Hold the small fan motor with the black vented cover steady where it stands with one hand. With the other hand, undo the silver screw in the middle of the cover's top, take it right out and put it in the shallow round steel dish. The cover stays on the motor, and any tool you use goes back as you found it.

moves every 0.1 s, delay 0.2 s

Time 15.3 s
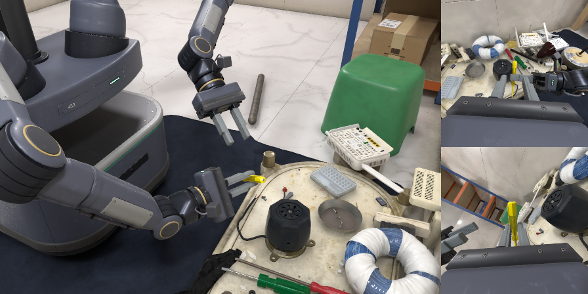C535 R519641420584500554532580449013e431583356 L511620427543561433416500446035e504563538

R501502500473499483500 L507508492522499514500
R500502500474499483500 L507508493523499515500e501467456
R500502500473500483500 L506508492526499517500e501489459
R501503500478500486500 L503509493525500518500
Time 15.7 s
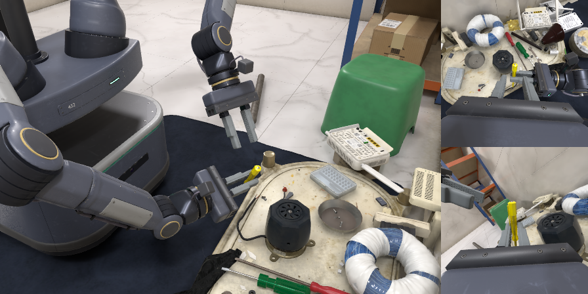C535 R519641420584500554550541423013e430584356 L515621422530584455416501446035e510537516

R501502500485500490500 L502507493523501516500
R501502500492500495500 L501505495518500512500
R500502500497500498500 L501504496512500508500
L502503498507500505500
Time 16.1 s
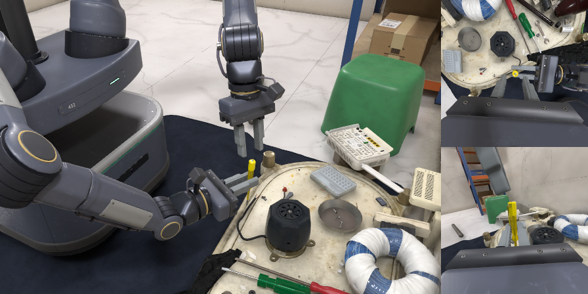C535 R519641420584500554554504416013e429585356 L517623419508599488416500446035e510537498

hold
hold
L501503500500501500500
L501508500500507500500
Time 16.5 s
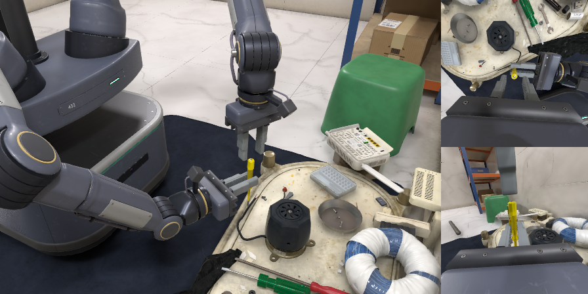C535 R519641420584500554554500416013e429585356 L517624418499600500416500446035e510540490

L501515500500515500500
L501524501500524500500
L501530501500530500500
L501527500499527500500
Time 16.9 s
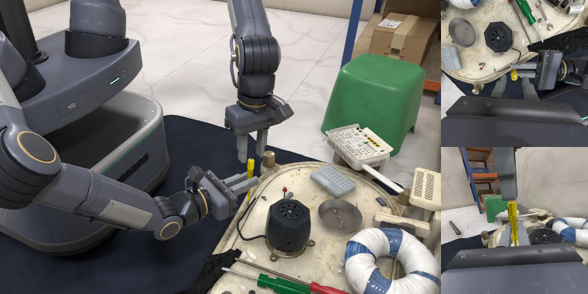C535 R519641420584500554554500416013e429585356 L517627418500600500411500455035e510542489

L501520500499520500465
L501510500500511500500
R501502500
L501502499
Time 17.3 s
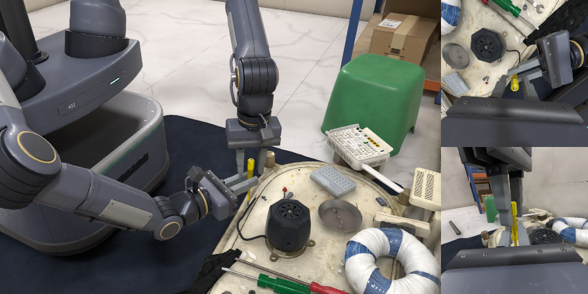C535 R519641420584500554554500416013e429585356 L517637418500600500400500492035e510549489

hold
hold
hold
hold
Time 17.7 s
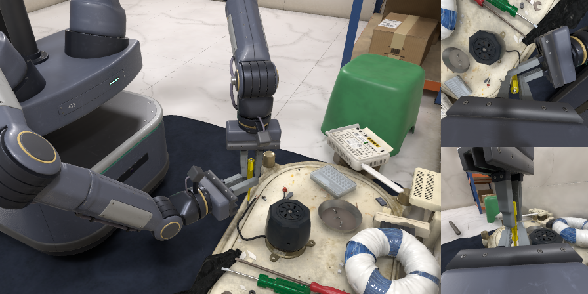C535 R519641420584500554554500416013e429585356 L517638418500600500400500495014e510549488

hold
hold
R501502500499500500519
hold
L500501500500500500500
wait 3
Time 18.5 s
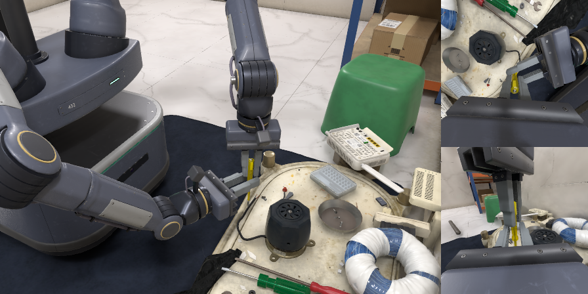C535 R519641420584500555555500416028e429585356 L517637418500600500400500495013e510549488

R500502499500500500540 L503501501
R499502499500500500540 L507498503
R497502498500500501540 L512495505500503500500
R495502497500500501540 L516493506500510500500
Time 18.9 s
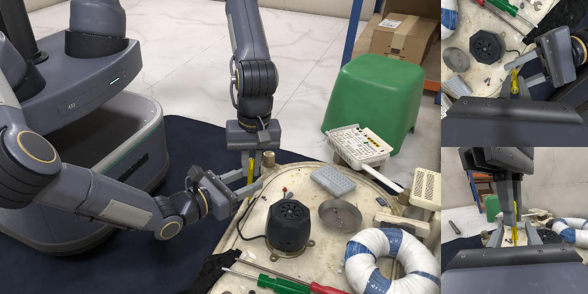C535 R519641419584500554554500416053e429585356 L517637419500600500400500495013e510549488

R494502495500500500536 L518492503500520500500
R493502495 L518493497500532500500
R494503494500501501500 L516494493500540500500
R496504493499502503500 L514496491500544500500
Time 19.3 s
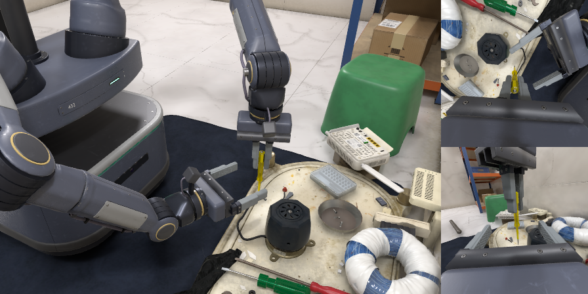C535 R517641418584500555555500416109e428584354 L524633420500600500401500517013e510548491

R500507492498505506500e494493492 L513496489500547500500
R504511491497507508500 L513496487500549500500
R507513491496509510500 L513496488500549500500
R509514490495509512500 L512496488500547500500
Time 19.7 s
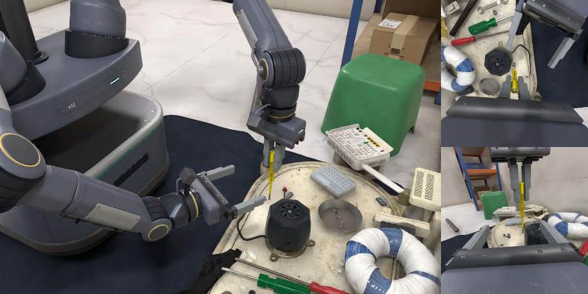C535 R516643415586506550550501413110e426583352 L530631416500600500433500574013e510549487

R509514490495510512500 L513496489500548500500
R508514489496510512500 L513496489500548500500
R507514490496510513500 L512497488500547500500
R508514490495510513500 L512497489500542500500
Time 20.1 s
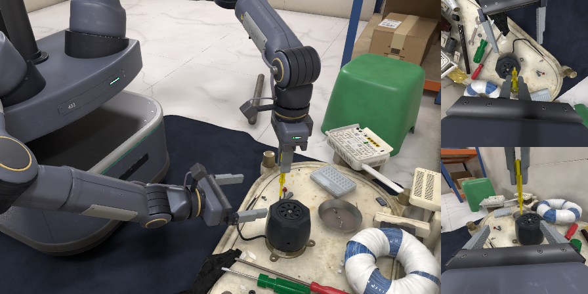C535 R519648411590524536537502407110e423584351 L535628412500600500498500600013e508551481

R507515490495510513500 L510498492500534500500
R506514490496509511500 L507499494500524500500
R505511491496508509500 L505500496500514500500
R504508493497506507500
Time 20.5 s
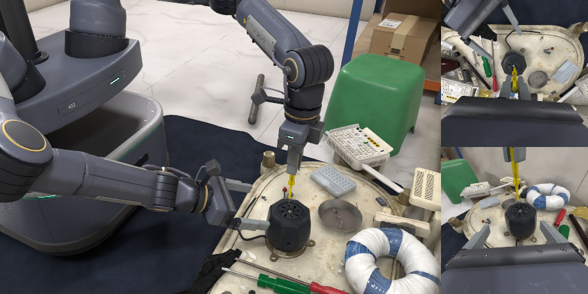C535 R522653407588542521523502403110e429579352 L539627408500600500552500586013e506553476

R503505496
hold
R501503500500501501500
hold
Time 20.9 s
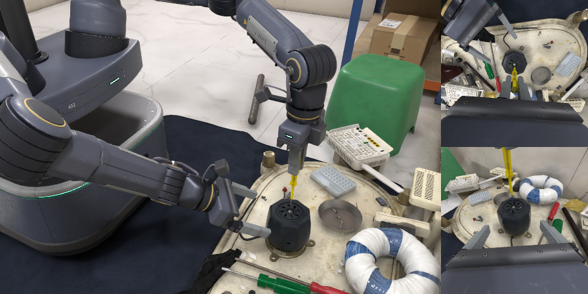C535 R523655404586550514516500401110e436573356 L539626407500600500559500581013e506553474

R500502500500500500500 L501502499
hold
L501502499500501500500
hold
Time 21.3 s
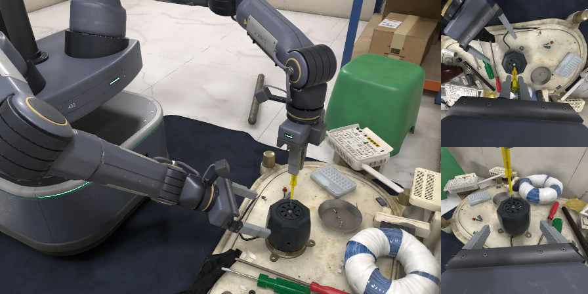C535 R523656404586550513515500401110e437572356 L539626407500600500558500581013e506553474

hold
hold
hold
L502501499
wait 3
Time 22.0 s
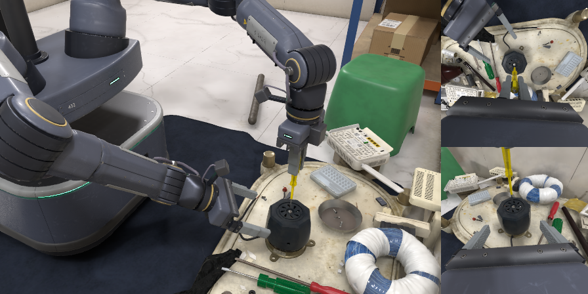C535 R523655404586550513515500401110e437573356 L540626407500600500559499581013e506553474

R507505501 L502503499
R514509502 L502504499
R520512503 L502506498500501501500
R524513503 L502507498
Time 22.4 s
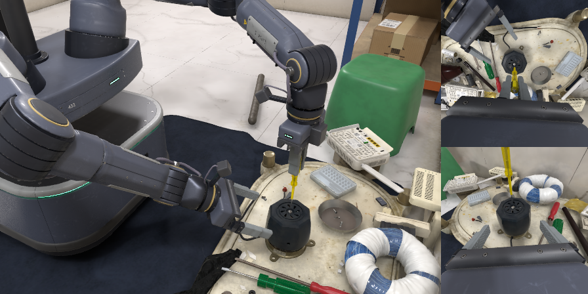C535 R525657405586550513515500401110e437573356 L540626407500600500559499581013e506553474

R522513503e507510512 L502507499500501500500
R518512503 L502505499
R512509502
R509506501
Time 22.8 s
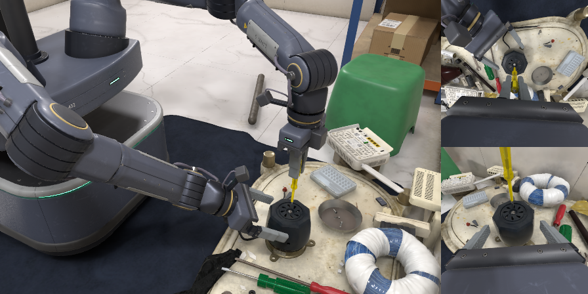C535 R533661406586550513516500401110e441579363 L540628407500600500560500580013e505555473

R505504500
R502503500 L501502499
hold
R501502500500500500492
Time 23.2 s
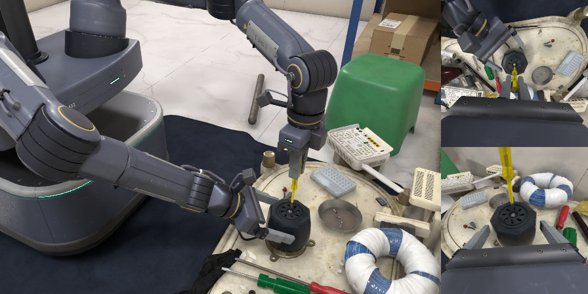C535 R537663407586550513516500401110e442581366 L540629407500600500560500580013e505555473

hold
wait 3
R500503499500500500492
hold
hold
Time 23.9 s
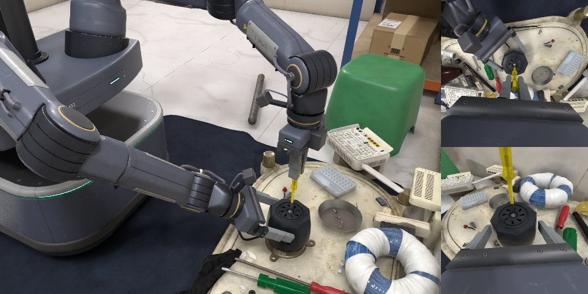C535 R537663407586550514516500401102e442581366 L540629407500600500560500580013e505555473

hold
R501503500500500501492
R501504500
hold
hold
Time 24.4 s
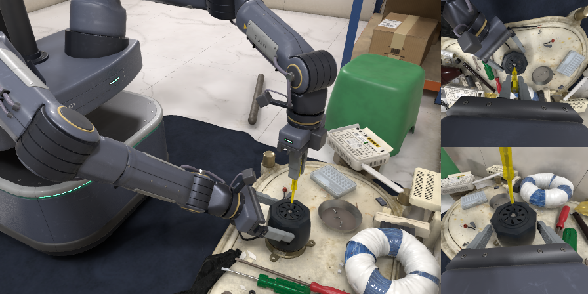C535 R537663407586550514516500401099e442582366 L540629407500600500560500580013e505555473

L502505500
L503508500
L503509499
L502507499
L501505499
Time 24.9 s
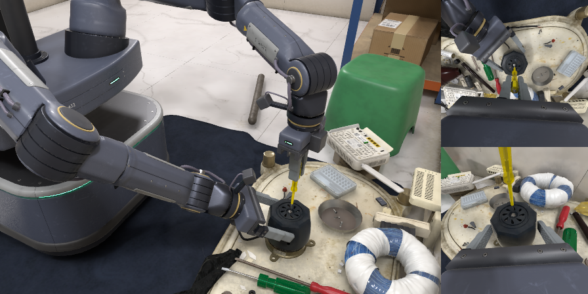C535 R537663407586550514516500401099e442581366 L540630407500600500560500580013e505556473

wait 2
L501504499
L501503499
L500502499
L499502500
L499503500
hold
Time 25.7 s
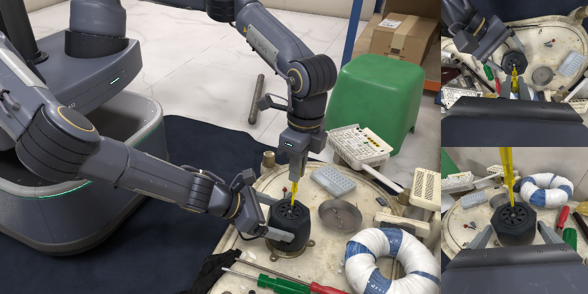C535 R537663407586550514516500401099e442582366 L540630407500600500560499580013e505556472

hold
L502504499
hold
hold
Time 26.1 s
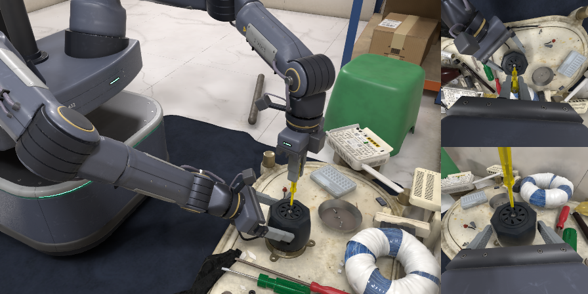C535 R537663407586550514516500401099e442582366 L540631407500600500560500580013e505556473

hold
L501500499
L501496499
L502495499
L502497499
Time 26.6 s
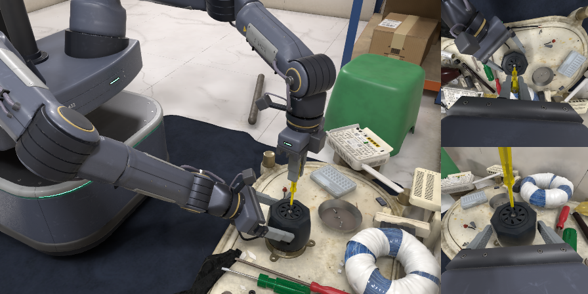C535 R537663407586550514516500401099e442582366 L540630407500600500560500580013e505556473

L501499499
hold
hold
hold
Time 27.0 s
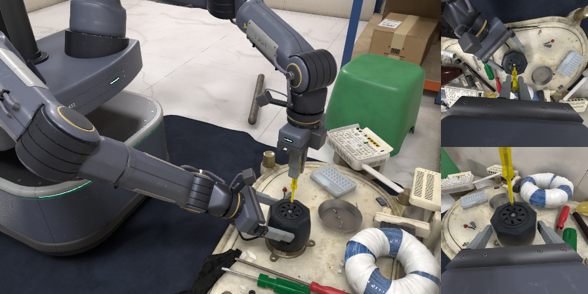C535 R537663407586550514516500401099e442582366 L540628407500600500560500580013e505555473

hold
L502506499
L502509499
L502508499
L502506499
hold
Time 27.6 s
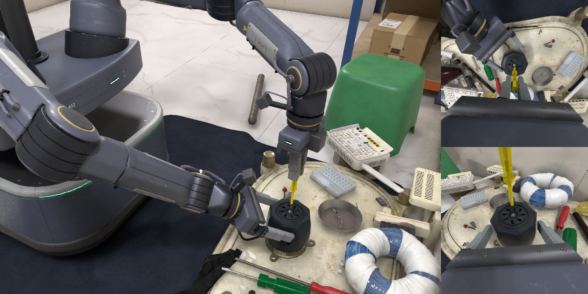C535 R537663407586550514516500401099e442581366 L540630407500600500560500580013e505555473

L500503499
L499503500
L499503500
L501504499
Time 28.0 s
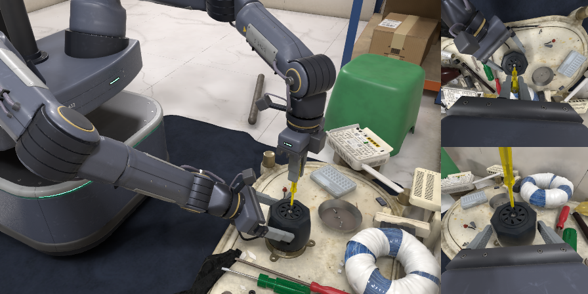C535 R537663407586550514516500401099e442582366 L540631407500600500560499580013e505556473

L502504499
hold
hold
L502504499499494500500
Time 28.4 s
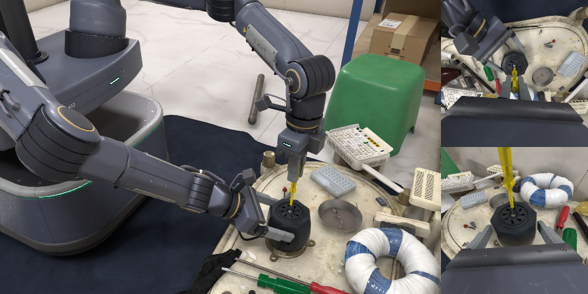C535 R537663407586550514516500401099e442582366 L540631407500600500560500580013e505556473

L501505499499487500500
L501505499500480500500
L501505499500472500500
L501505499500457501500
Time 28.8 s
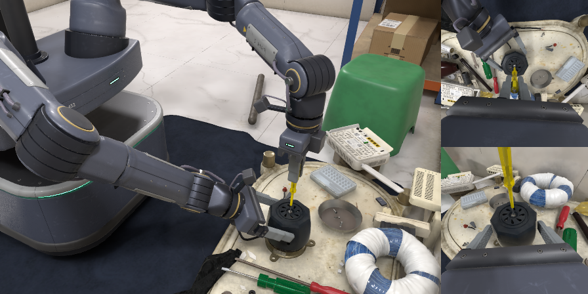C535 R537663407586550514516500401099e442582366 L540631407500600500550500587013e505556473

L501505500500444501500
L501505500500440500500
L501505500500439500500
L501505499500439501500
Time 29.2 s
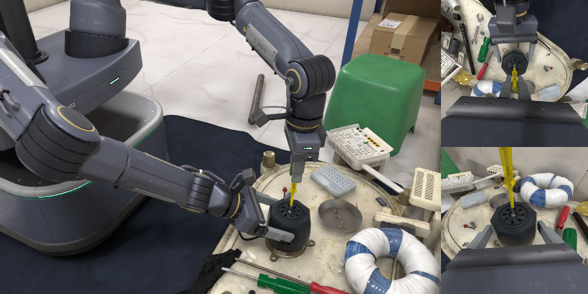C535 R537663407586550514516500401099e442582366 L540631407500600500486500599013e505556473

L501505499500440501500
L500505499500439500500
L500505499499438500500
L501505499499439501500e503497507
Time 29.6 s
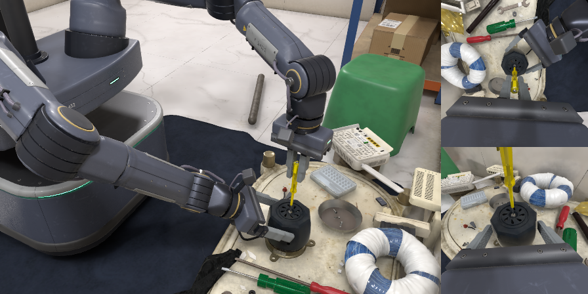C535 R537663407586550514516500401099e442582366 L540631407500600501414500551013e505555472

L501505499499439501500e503497506
L500505499499439501500e503492506
L500505499499440500500e503490506
L501505499500440500500
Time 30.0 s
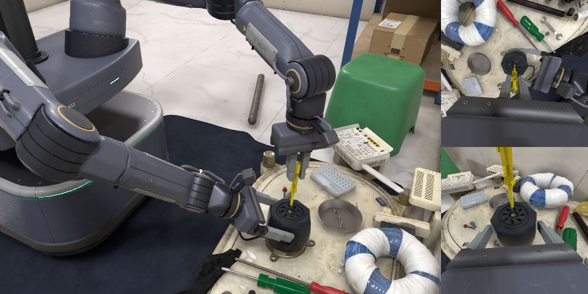C535 R537663407586550514516500401099e442581366 L540631407500600500406501465013e505555472

L501505499500438501500
L501505499499438501500
L501505499499439500500
L501505499500440500500
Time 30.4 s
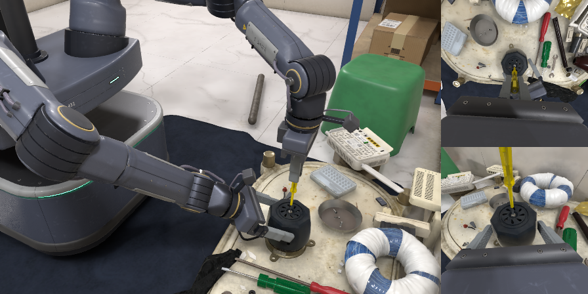C535 R537663407586550514516500401099e442581366 L540631407500600500469500405013e505553472

L501505499500439500500
L501505499500440500500
L501505499500439500500
L501505499499439500500
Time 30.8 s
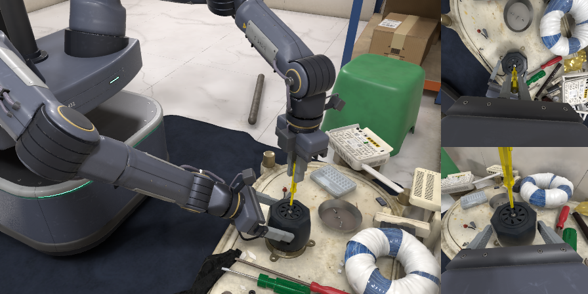C535 R537663407586550514516500401099e442581366 L540631407500600500555500416013e505552471

L501505499499438500500
L501505499500440501500
L501505499500442501500
L501506499500459500500e499484499
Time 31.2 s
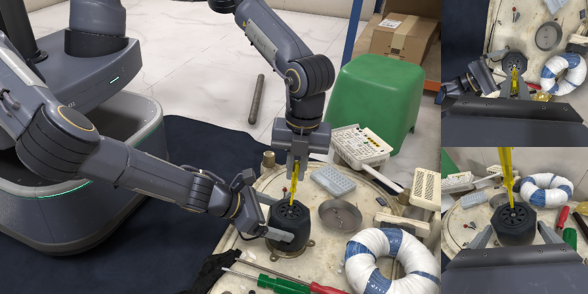C535 R537663407586550514516500401099e442581366 L540631407500600500599500490013e505550471

L499507499500478501500e494472491
L500506499500487501500e489466484
L501506500500489500500e487468481
L501506500500489500500e485472480
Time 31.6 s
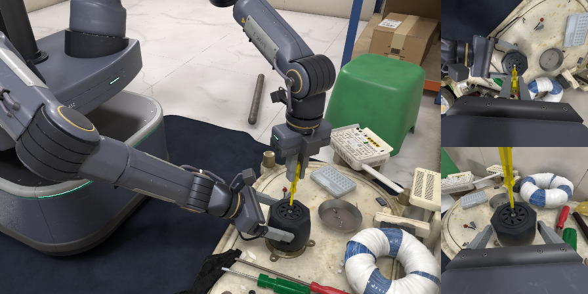C535 R537663407586550514516500401099e442582366 L540631407500600500592500540013e503546468

L501506500500490500500e487477486
Le493485493
hold
hold
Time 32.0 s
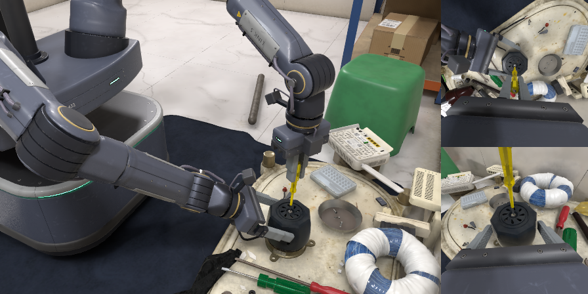C535 R537663407586550514516500401099e442581366 L540631407500600500585500552013e498538460

hold
L501502499500507500500
L501498499500514500500e505490508
L501497499500522501500
L502499499500529501500
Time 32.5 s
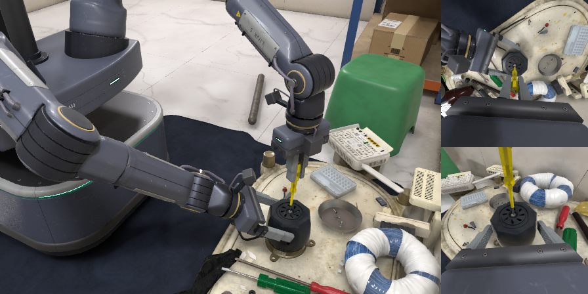C535 R537663407586550514516500401099e442581366 L540631407500600500587500549013e497538459

L501502499500541500500
L501502499500553500500e507497512
L502502499500559500500
L502502499499559500500
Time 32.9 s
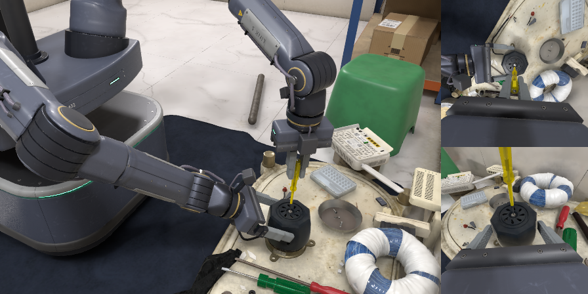C535 R537663407586550514516500401099e442581366 L540630407500600500600500507013e499539462

L501502499500561500500
L502502499500560500500
L502502499500560500500
L502502499500559500500
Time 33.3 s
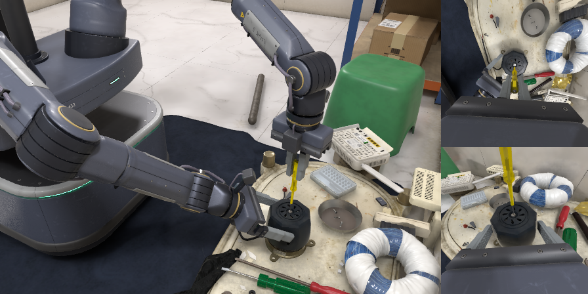C535 R537663407586550514516500401099e442581366 L540629407500600500568500427013e501542465

L501503499500561500500e503494507
L501502499499560500500
L501502499499561500500
L502502499500557500500
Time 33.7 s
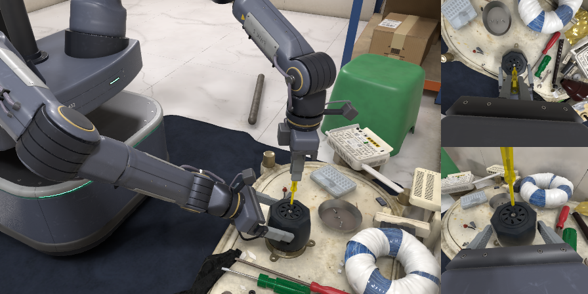C535 R537663407586550514516500401099e442581366 L540630407500600500487500401013e502544467

L501503500500549500500
L500504500500534500500
L500505500500519500500
L501504500500506501500
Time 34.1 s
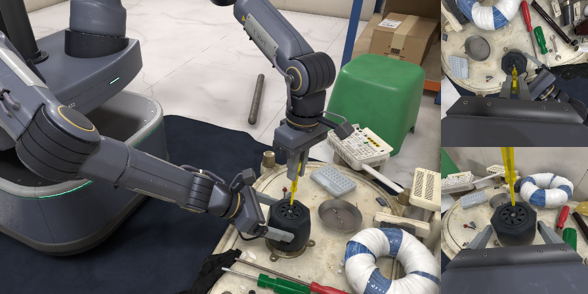C535 R537663407586550514516500401099e442581366 L540630407500600500418500443013e503546469

L502503499
hold
L502503498500500500500
L503503498
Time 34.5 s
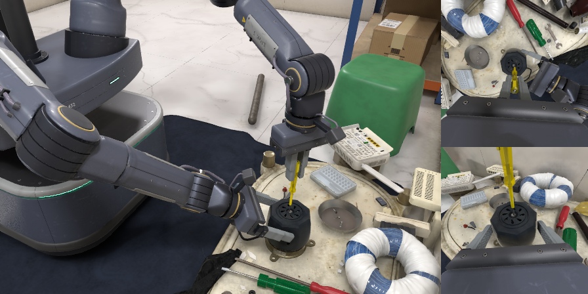C535 R537663407586550514516500401099e442581366 L539630407500600500409500458013e504547469

L503503498
L503502498
L502503499
hold
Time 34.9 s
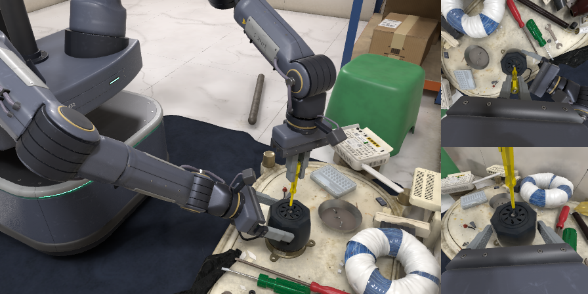C535 R537663407586550514516500401099e442581366 L540631407499600500409500458013e503547468

hold
hold
L502503499500489500500
L502503499500476500500
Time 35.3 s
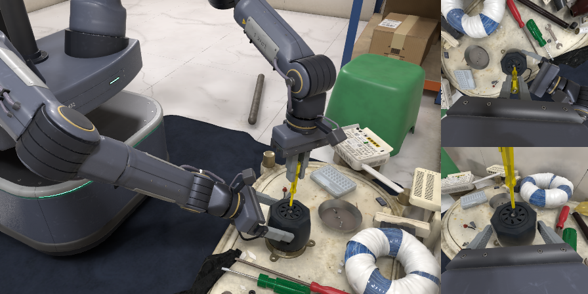C535 R537663407586550514516500401099e442581366 L540631407500600500409500458013e503547468

L502503499500462499500e500485500
L502503499500451499500
L502503499500446499500
L502504499500445500500
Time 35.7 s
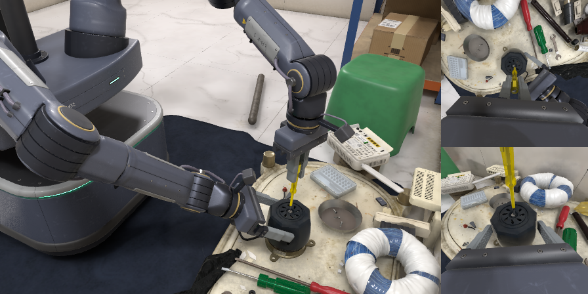C535 R537663407586550514516500401099e442581366 L540631407500600500428500430013e503546468

L501504499500446500500
L501504500500446500500
L501504500500445500500
L501504499500446501500
